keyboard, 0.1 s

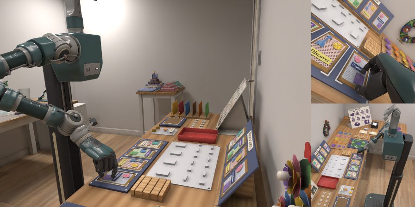R -189 402 711, 8 100 -3, 93 -9 -35, 19, tips 14 24 124, 15 70 125, 7 45 62, -10 43 56, -22 41 51. Base. Camera 420, -1 21 98, 100 4 0

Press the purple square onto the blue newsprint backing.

> z2 thumb 1 -1 0 index 0 1 0 middle 0 -1 5 ring 0 -1 2 little -1 0 2
